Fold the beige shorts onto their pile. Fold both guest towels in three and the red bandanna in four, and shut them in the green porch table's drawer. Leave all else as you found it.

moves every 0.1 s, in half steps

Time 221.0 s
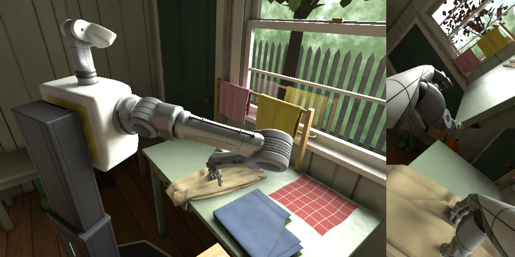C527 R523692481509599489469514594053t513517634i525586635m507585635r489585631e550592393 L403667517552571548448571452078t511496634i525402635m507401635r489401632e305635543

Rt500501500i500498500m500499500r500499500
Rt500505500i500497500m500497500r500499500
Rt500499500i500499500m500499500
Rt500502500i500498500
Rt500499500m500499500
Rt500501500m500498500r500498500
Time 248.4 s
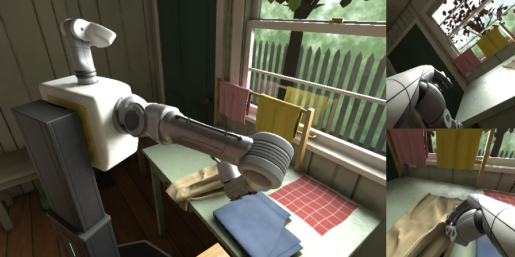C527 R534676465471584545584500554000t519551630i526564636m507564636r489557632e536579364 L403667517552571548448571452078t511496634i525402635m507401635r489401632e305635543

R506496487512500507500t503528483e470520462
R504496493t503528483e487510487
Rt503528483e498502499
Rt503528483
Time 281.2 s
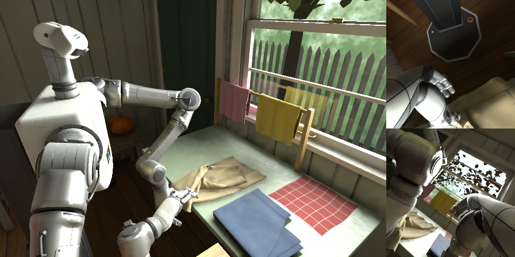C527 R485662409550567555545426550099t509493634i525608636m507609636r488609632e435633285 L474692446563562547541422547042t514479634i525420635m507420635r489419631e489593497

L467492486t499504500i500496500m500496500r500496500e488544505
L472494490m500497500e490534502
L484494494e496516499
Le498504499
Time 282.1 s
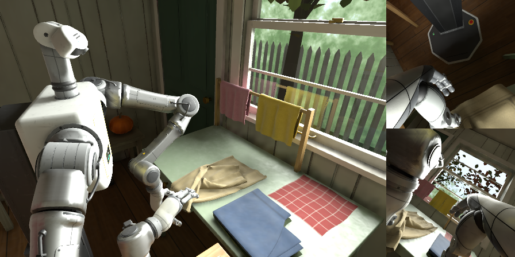C527 R485662409550567555545426550099t509493634i525608636m507609636r488609632e435633285 L470691444563562547541422547049t513482634i525417635m507417635r489416631e487600498

R496500502 L495498506488494493500t500502500i500498500m500499500r500498500
R496504502501500498500 L492498509477488486500t500501500i500499500r500499500
R495506506503500497500 L488498511474484484500t500502500i500498500m500498500r500498500
R495508506504502495500 L487498513473484483500
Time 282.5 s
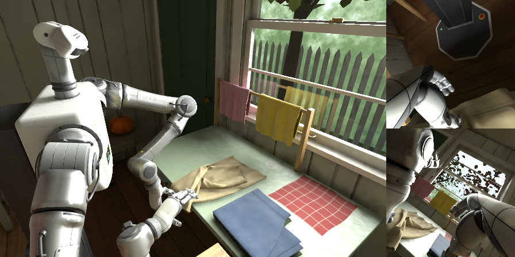C527 R485663410551566556544425549099t509493634i525608636m507609636r488609632e435634285 L469690445565562544531426560051t513483634i525415635m507415635r489415631e483605506

R495510503 L486498514473484483500t500503500i500498500m500498500r500498500
R493510502503500497500 L486498514473484483500t500501500
R493510502503500497500 L484500516473484483500t500502500i500498500m500498500r500498500
R493512505503500497500 L484498516473484483500
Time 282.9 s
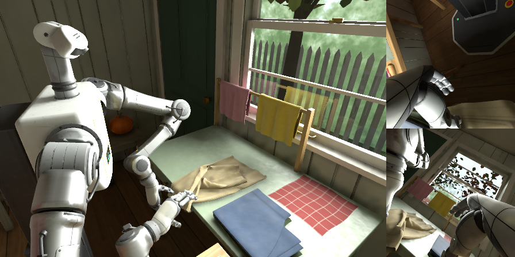C527 R484665410553563557542422547099t509493634i525608636m507609636r488609632e434635286 L467690447567563540516436575055t513485634i525414635m507414635r489413631e475614518

R493514505503502497500 L482498516474486484500t500503500i500497500m500497500r500497500e441546558
R493514505503502497500 L482498516473486483500t500501500i500499500m500499500r500499500e424556567
R493514505503500497500 L482498519473484483500t500502500i500498500m500498500r500498500e410558568
R493512505504500498500 L482500519474484481500e404554566
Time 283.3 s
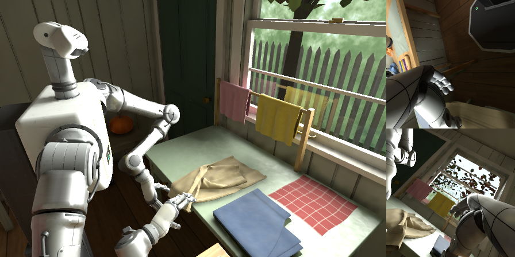C527 R483668411555560558541420544099t509493634i525608636m507609636r488609632e435637287 L463690450570562535497454589059t512487634i525411635m507411635r489411631e459625532

R493514505504502498500 L482500519474484481500t500503500i500497500m500497500r500497500e399548559
R492516506 L482500519474484481500t500501500i500499500m500499500r500499500e400540554
R493514505503500497500 L483500517473486483500t500503500i500498500m500498500r500498500e413526545
R493516505503500497500 L483500517473486483500t500502500e429516535
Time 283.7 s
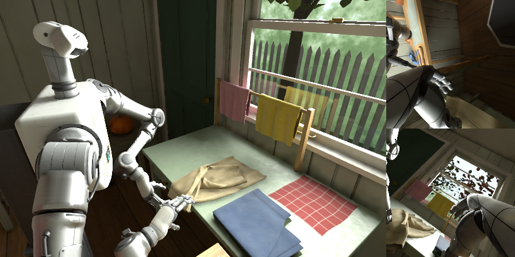C527 R482672412556558559540418542099t509493634i525608636m507609636r488609632e435639289 L460689454574560531481474595064t512489634i525409635m507409635r489408631e439633543

R493516505503502497500 L484500516473484483500t500503500i500497500m500497500r500497500e441514527
R493514505503502497500 L484500516474484484500t500501500i500499500m500499500r500499500
R492516509503500497500 L486502514476488488500t500502500i500498500m500498500r500498500
R491518511504502495500 L487504515478490492500
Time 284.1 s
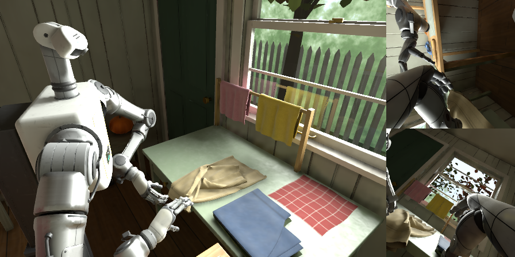C527 R481675413558555560538417540099t509493634i525608636m507609636r488609632e434642291 L457689457576558528469495595068t512491634i525407635m507407635r489406631e427635548

R491518514504502495500 L489504517478492495500t500503500i500497500m500497500r500497500
R490520515504502495500 L487502515478492498500t500502500i500499500m500498500r500499500
R489520517505502494500 L487504515478490498500t500503500i500497500m500497500r500497500e478492513
R487520518505502494500 L488504514480490496500i500498500r500498500
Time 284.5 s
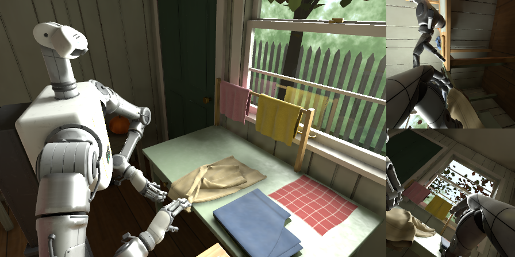C527 R479679417561550561535414536099t509493634i525608636m507609636r488609632e434647296 L454690460576560524462511592074t511494634i525404636m507404635r489404631e421634552

R487522518504500495500 L490506515480492496500t500503500i500497500m500498500r500497500
R486522517504500495500 L487506515477492496500
R486522520505502497500 L487506515477490496500t500502500i500498500m500498500r500498500
R486522520505502497500 L487506515480490496500r500498500
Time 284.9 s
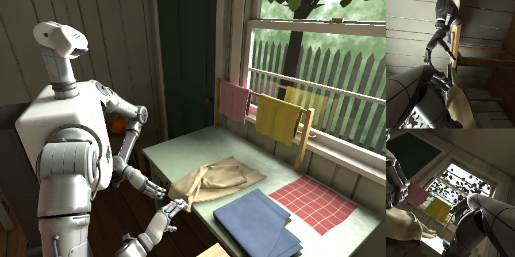C527 R477684421564546562533411532099t509493634i525608636m507609636r488609632e433652301 L452692463576562519456527586079t511497634i525401636m507402635r489401631e415633554

R486520520504502495500 L488506514480492496500t500502500i500498500m500497500r500498500
R489524517504502495500 L488506514478492498500e488498505
R503500497500500500500 L501498496502500501500t500503500i500497500m500497500r500498500
Li500498500
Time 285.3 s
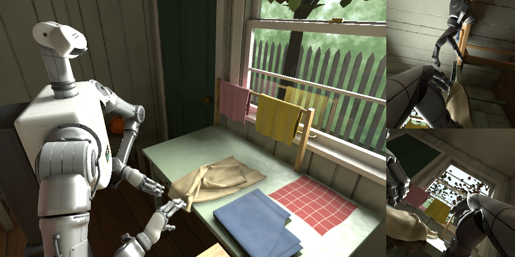C527 R475686423565544562531410530099t509493634i525608636m507609635r488609632e432654304 L450692465576563516454536581084t510499634i525399636m507399635r489399631e413632555

R501498496 L504498493
hold
hold
R501496498499502502500t500499500 L501500498488498498500t500501500i500499500m500499500r500498500
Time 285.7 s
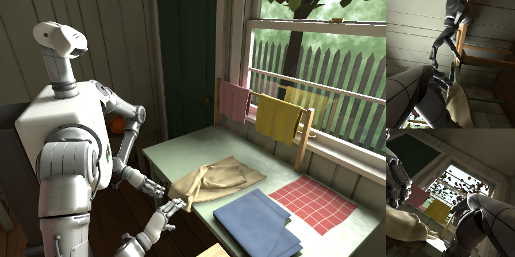C527 R475686423565544563532410530099t509493634i525608636m507609635r488609632e432654304 L450692465576563517454534582087t510501634i525398636m507397635r489398631e414632555

R500492500496504505500i500501500m500501500 L503504500478496498500t499504500i500495500m500496500r500495500
R497488503496506505500 L504506501474496497500t499506500i500494500m500494500r500494500
R496488505496506505500 L503508503474496497500
R498486506496506505500 L505512504474494497500
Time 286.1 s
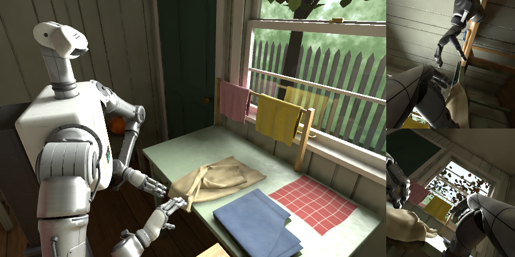C527 R475685424565547559535412531101t509493634i525609636m507609636r488609632e428655304 L452694465577563509453547575097t509506634i525392636m507392635r488392631e413632555

R498486506496506505500r500501500 L506514502474494497500
R498486506496506505500 L506514502474496497500
R496486507496506505500i500501500m500501500 L507514504476496498500e505508491
R496486507496508505500 L507514504476494498500e506510490
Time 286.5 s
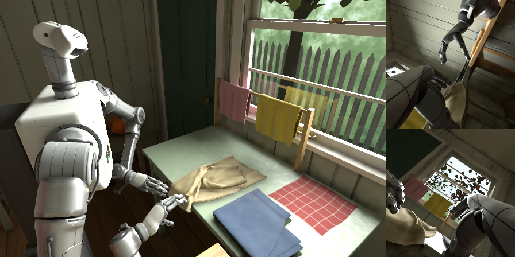C527 R475682425566552554541415533101t509493634i525610636m507610636r488610632e423656306 L453697465578562498451563560099t509507634i525391636m507391635r489391631e412634554

R498486506496506505500t500499500 L509514502476494498500
R498486506496506505500 L509514502476494498500
R498488506496506505500r500501500 L509512502474494497500
R498490506496506505500 L507510504474494497500
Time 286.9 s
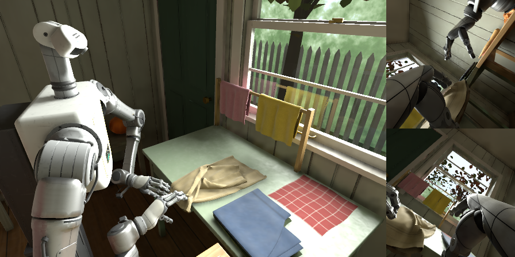C527 R475679427566557549546417533103t509492634i525610635m507610636r488611632e416657309 L456700466580559490450574545099t509507634i525391636m507391635r489391631e412637551

R498492506496506505500i500501500 L509510505477496496500i500499500m500499500r500499500
R498494506496508505500m500501500 L513508506481496497500
R499496504496510505500t500499500r500501500 L518504507485494496500t500501500i500499500m500499500r500498500
R499498502497510503500 L521502509488494495500
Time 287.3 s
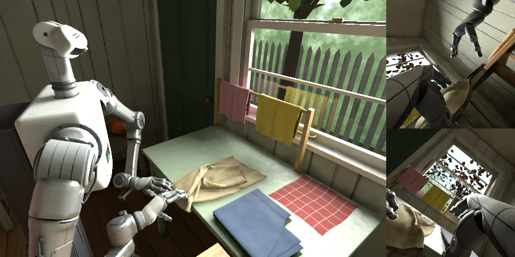C527 R475678428566560545550420533103t509492634i525610636m507611636r488611632e409659313 L458702467581556484451581532100t509507634i525390636m507391635r488390631e412640549

R497498503499510504500m500501500 L524502509488494495500t500501500i500499500m500498500r500498500
R499498504499510504500 L524502509487494497500r500499500e509506492
R499498504496508505500t500499500i500502499m500501500r500501500 L524502512487494497500t500501500i500499500r500499500e511506493
R497498503496508505500 L524502512488494495500
